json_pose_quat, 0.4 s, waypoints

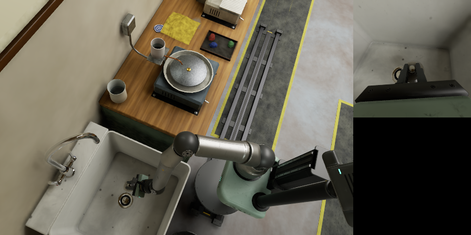R 574 319 709, 69 16 -71, 23 -97 -1, 19. Base. Camera 378 434 2116, 8 -39 -92, -92 -39 9
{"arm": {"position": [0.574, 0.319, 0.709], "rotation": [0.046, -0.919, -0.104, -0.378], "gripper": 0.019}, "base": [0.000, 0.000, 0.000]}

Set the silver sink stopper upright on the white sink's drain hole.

{"arm": {"position": [0.573, 0.373, 0.641], "gripper": 0.001}}
